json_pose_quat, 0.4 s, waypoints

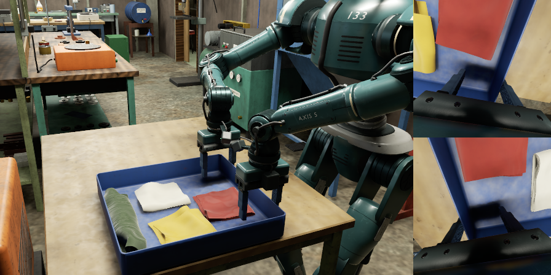R 424 -75 40, -1 0 -100, 100 -5 -1, 73. L 441 154 42, 1 0 -100, -100 8 -1, 73. Base. Camera 891 757 518, -43 -83 -37, -89 45 2
{"right": {"position": [0.424, -0.075, 0.040], "rotation": [0.002, -0.726, -0.688, 0.004], "gripper": 0.073}, "left": {"position": [0.441, 0.154, 0.042], "rotation": [0.004, -0.678, 0.735, -0.003], "gripper": 0.073}, "base": [0.000, 0.000, 0.000]}

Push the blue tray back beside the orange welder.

{"right": {"position": [0.454, -0.077, 0.039], "rotation": [0.001, -0.726, -0.687, 0.003]}, "left": {"position": [0.471, 0.151, 0.043], "rotation": [0.005, -0.678, 0.735, -0.004]}}
